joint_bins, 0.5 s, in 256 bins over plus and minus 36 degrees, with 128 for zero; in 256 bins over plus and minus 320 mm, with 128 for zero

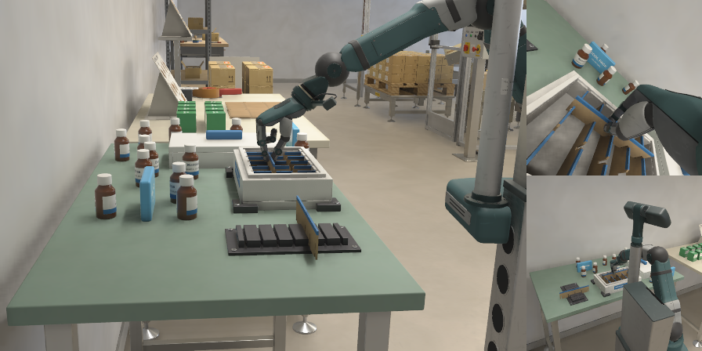R joints -90 23 95 18 -2, 42 632 87, 2 10 -99, -4 99 10, 0, tips 15 40 124, 16 53 126, 6 45 63. Torso joints 492. Base. Camera -1285 659 393, 97 -1 -26, -1 -100 2

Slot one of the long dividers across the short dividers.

128 132 133 119 128 0 127 126 129 128 130 129 128 128 128 128 128 128 128
